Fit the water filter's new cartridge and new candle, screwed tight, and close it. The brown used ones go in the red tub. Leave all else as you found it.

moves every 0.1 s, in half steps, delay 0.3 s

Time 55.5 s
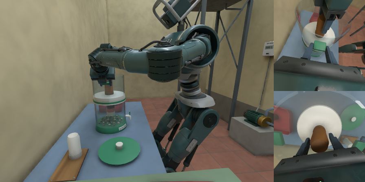C513 R455540460500600500525500403063e476488532 L458533431492564576599500510040e519503340

R500500500502612500500
R500500500500612498500
R500498500500610500500
R502500502500612500500
R502500500502610500500e500496500
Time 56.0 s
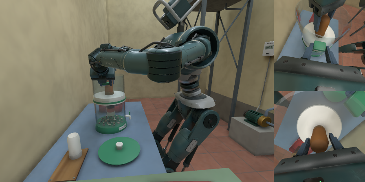C513 R455539460500600500431500428063e476487532 L458533431492564576599500510040e519504340

R500500500502610498500
R500500500500610500500e500494500
R500502500500612500500
R500500500500610500500
R500500500500612500500e500492498
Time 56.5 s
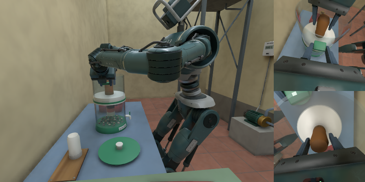C513 R455539460500600500402500521063e476487532 L458533431492564576599500510040e519504340

R500500500500610500500
R500498500500612498500
R500500500500610498500
R500500500502602500500
R500500500502566500500
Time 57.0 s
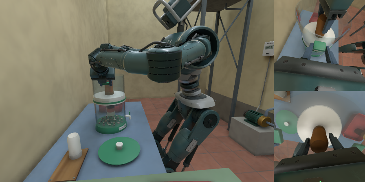C513 R455539460500600500467500594063e476486532 L458533431492564576599500510040e519504340

R500500500500526500500
hold
R500500500500500500460
R500500500500498500460
R500500500500498500460e500494500
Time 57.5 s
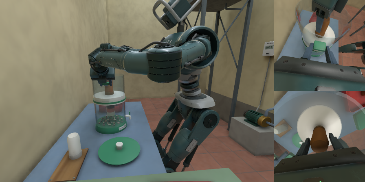C513 R455539460500600500526500596063e476486532 L458533431492564576599500510040e519504340

R500500500500500500460e502492504
R500500500500500500490
R500500500500500500490
R500500500500492500490
R500500500500454500500
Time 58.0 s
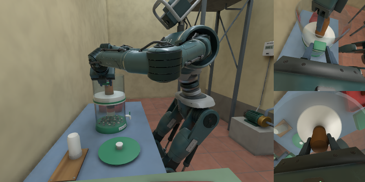C513 R455539460500600500526500597051e476485532 L458533431492564576599500510040e519504340

R500500500498414500500
R500500500498394500500
R500500500498390500500e500500500
R500500500498390500500
R500500502498388500500
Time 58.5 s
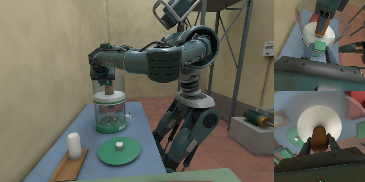C513 R455539460500600500484500599051e476486532 L458533431492564576599500510040e519504340

R500500502498388500500
R500500502498390500500e501502506 L500500500
R500500502498390498500
R500500502498388498500
R500500502498388498500e501504506
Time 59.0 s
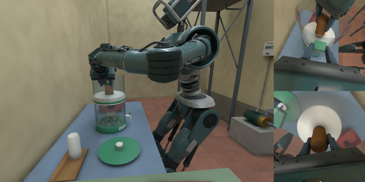C513 R455539460499600501408499538051e476487532 L458533431492564576599500510040e519504340

R500500502498390498500
R498500502498390498500
R498500502498390498500e500502500
R498500500498388498500
R498500500498390498500
